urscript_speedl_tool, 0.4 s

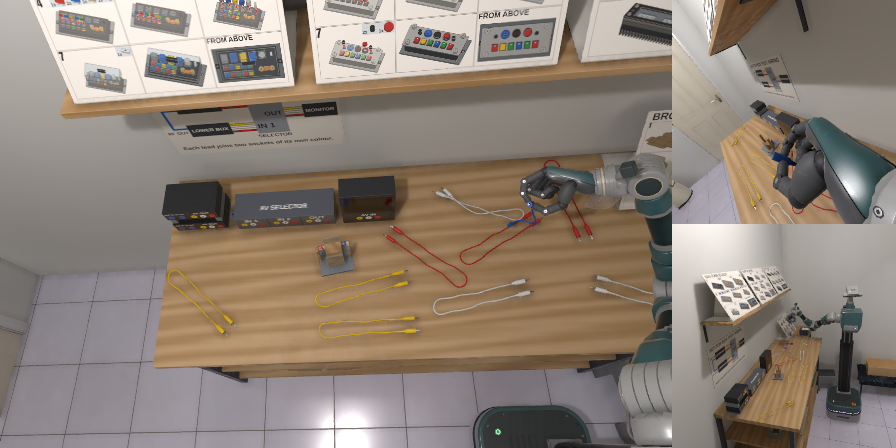R 323 917 444, -72 49 -49, -56 1 83, 0, tips 18 35 106, 21 55 108, 6 45 62, -10 43 55, -22 42 51. Base. Camera 1276, -9 91 42, 100 10 0

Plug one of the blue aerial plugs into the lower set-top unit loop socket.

speedl(in_tool([0.224, -0.027, -0.098, -0.50, 0.44, 0.22]), a=5)
rq_move(254)
set_thumb([0.001, 0.007, -0.005])
set_index([0.000, -0.007, -0.004])
set_middle([0.000, 0.000, 0.000])
set_ring([0.000, 0.000, 0.000])
set_little([0.000, 0.000, 0.000])
set_base([0.000, 0.000, 0.000])
